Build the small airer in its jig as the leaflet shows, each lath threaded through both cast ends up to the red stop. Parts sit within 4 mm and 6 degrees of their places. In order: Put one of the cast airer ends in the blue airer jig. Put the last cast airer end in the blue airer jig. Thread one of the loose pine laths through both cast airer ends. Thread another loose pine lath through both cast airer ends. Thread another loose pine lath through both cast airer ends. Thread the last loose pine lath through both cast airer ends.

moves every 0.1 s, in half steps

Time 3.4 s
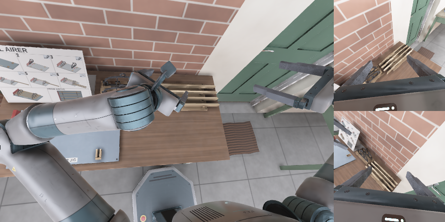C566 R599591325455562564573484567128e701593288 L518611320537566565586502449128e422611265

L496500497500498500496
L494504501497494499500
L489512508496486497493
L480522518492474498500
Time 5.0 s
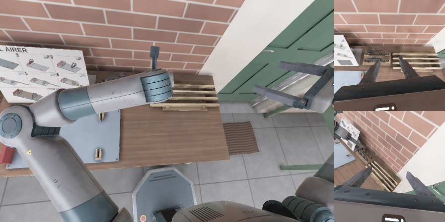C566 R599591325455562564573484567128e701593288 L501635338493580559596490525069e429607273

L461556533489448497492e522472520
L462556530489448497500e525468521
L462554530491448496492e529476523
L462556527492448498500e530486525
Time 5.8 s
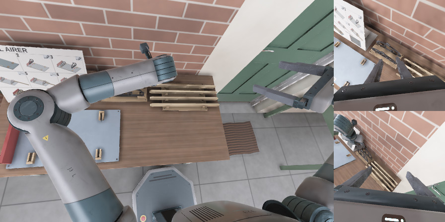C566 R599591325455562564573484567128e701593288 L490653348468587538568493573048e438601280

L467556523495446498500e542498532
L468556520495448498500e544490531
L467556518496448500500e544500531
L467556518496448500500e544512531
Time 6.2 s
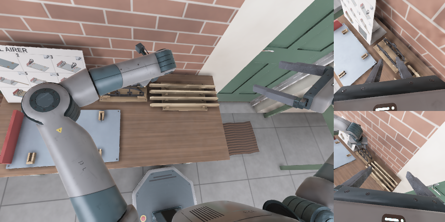C566 R599591325455562564573484567128e701593288 L485662351459588525544495590048e444599284

L467554515496446500500e544526531
L469556515496446500500e547528531
L471556514496448502500e548516529
L472552511496450502500e547514527
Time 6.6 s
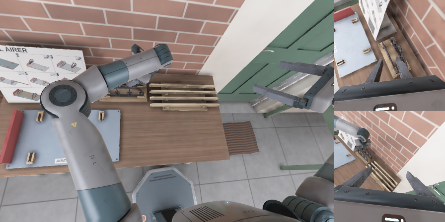C566 R599591325455562564573484567128e701592288 L480671354454588510517498598048e450602288

L475548509496452502500e546522525
L479540507498460501500e539522522
L484530504499468503500e531522515
L489518501
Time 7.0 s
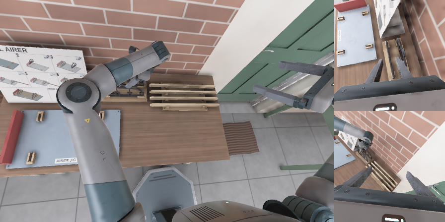C566 R599591325455562564573484567128e701593288 L477678356452588497494500600048e456605292

hold
hold
hold
hold
hold
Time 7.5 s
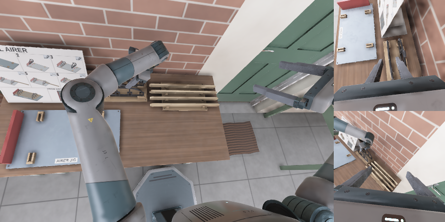C566 R599591325455562564573484567128e701593288 L476679356452587495490500600048e457606292

hold
hold
L498498496
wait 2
L488514495
L481532494
L470556491
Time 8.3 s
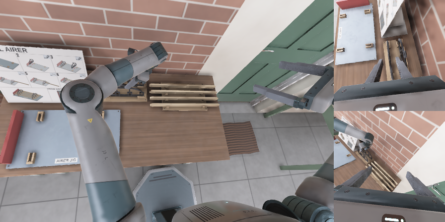C566 R599591325455562564573484567128e701593288 L475682356451587495490500600048e457607292

L464572492
L457580492
L457578492
L461570492
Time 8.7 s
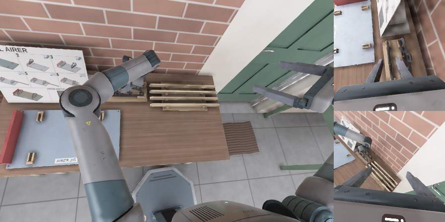C566 R599591325455562564573484567128e701593288 L469693355452587495490500600048e454613291

L468556495
L477538496
hold
hold
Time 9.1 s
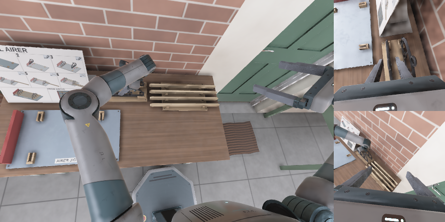C566 R599591325455562564573484567128e701593288 L466700355452587495490500600048e452617290

L498500496502500499460
L498498496500500500460
L498498496500500500470
hold
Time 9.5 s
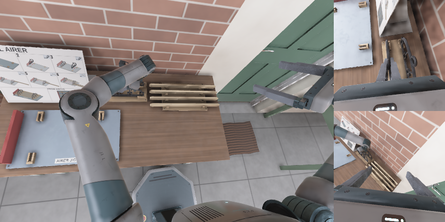C566 R599591325455562564573484567128e701593288 L466700355452587495490500600010e452617289

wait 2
L498482496
L498466496
L499446498
L501436497
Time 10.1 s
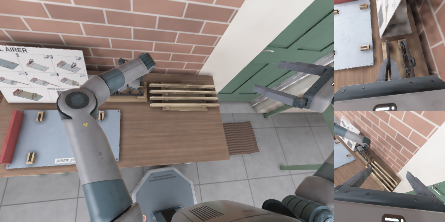C566 R599591326455562564573484567128e701593288 L465697355452588495490500600010e451616289

L501444497
hold
hold
hold
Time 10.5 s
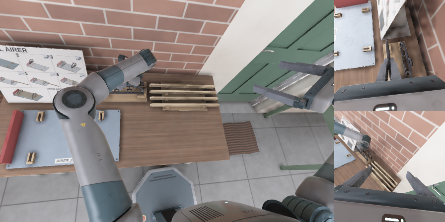C566 R599591325455562564573484567128e701593288 L466691354452587495490500600010e451612289

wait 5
L500494496
hold
hold
hold
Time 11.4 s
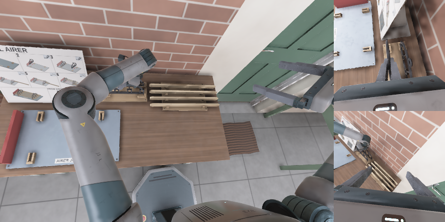C566 R599591325455562564573484567128e701593288 L466690354452587495490500600010e451612289

L499494478502504499500
L497492456502512499500
L493490420500522500500
L489488392500530500500
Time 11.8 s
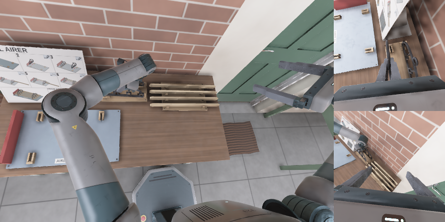C566 R599591326455562564573484567128e701593288 L465690348451587499497499600010e446611286

L486488369500538500500e402482428
L483486356500542500500e399482416
L472488353497546499500e398480405
L461488357497548499500e399486393
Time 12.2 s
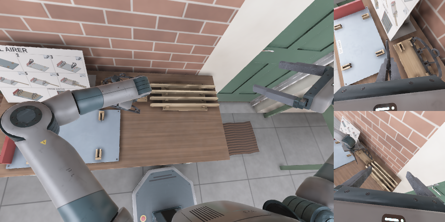C566 R599591325455562564573484567128e701592288 L462688327452587511520498598010e430608273

L442490372498550501500e395486378
L423492387498550501500e395488361
L402492408498550501500e395494341
L385492423498552501500e401496322
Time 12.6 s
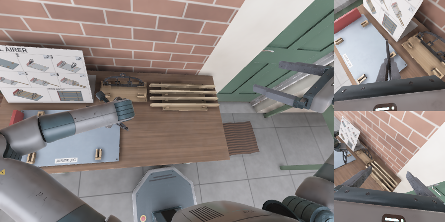C566 R599591325455562564573484567128e701593288 L450688311457587523545499589010e413606253

L372494440500552500500e411498307
L364494451501550502500
L360494460501550502500
L357496464501550502500
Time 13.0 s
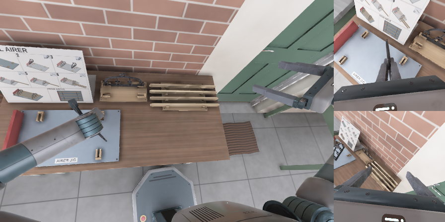C566 R598591325455562564573484567128e701592288 L429688304465587534568499573010e400607223

L356494465501550502500
L356492465502550504500
L355492463502550504500
L356492462502550504500
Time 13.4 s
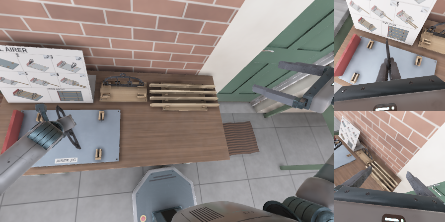C566 R598591325455562564573484567128e701592288 L407688299475587542585499553010e397609195

L356492462502550504500e509518388
L357492464504550503500e512518409
L360492465504550503500e511516432
L365492466504548503500e508512459
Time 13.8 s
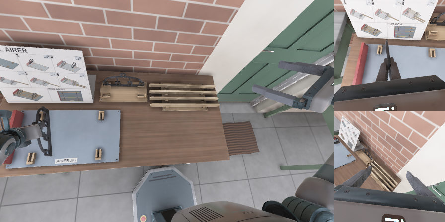C566 R598591325455562564573484567128e701593288 L385688294488587548596498528010e398612179

L388500470502540504500
L413510474502530504500
L447522483502520504500
L471530488
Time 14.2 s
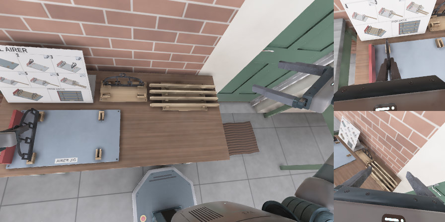C566 R598591325455562564573484567128e701593288 L372690291495586550599499513010e399613176

L490524494
hold
L501500497
hold
hold
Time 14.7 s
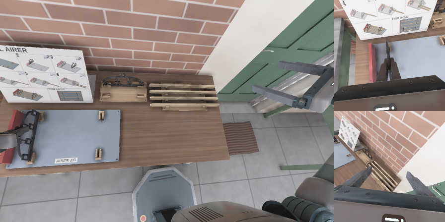C566 R598591325455562564573484567128e701593288 L371694290495586551599499511010e399613177

hold
hold
hold
L506492499
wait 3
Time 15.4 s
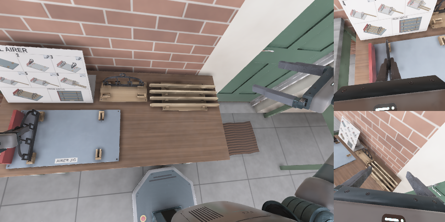C566 R598591325455562564573484567128e701593288 L371694290495586551599499511010e399613177

L504494498
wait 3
L501498497
L500502496498502501500
L501506493
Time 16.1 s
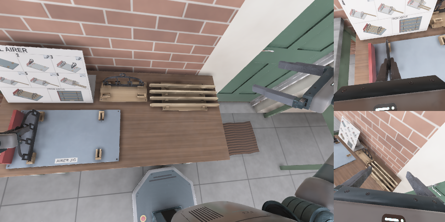C566 R598591325455562564573484567128e701593288 L371694290495586551599499511010e399613178

L502506492
L503508494
L503508496498500501500
L503508501
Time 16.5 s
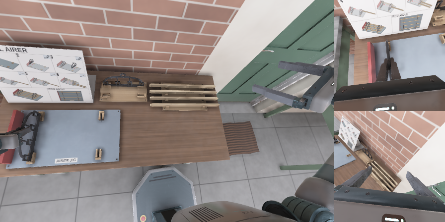C566 R598591325455562564573484567128e701593288 L371697290495587550600500510010e399613178

L503508501496500500500
L503510501
L503508501
hold
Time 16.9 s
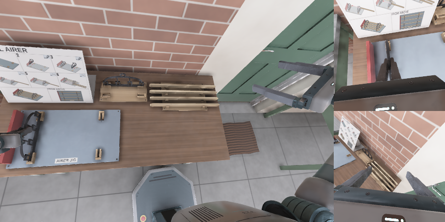C566 R598591325455562564573484567128e701593288 L371699290495587548600500510010e398612180

hold
hold
L504500498500500500530
hold
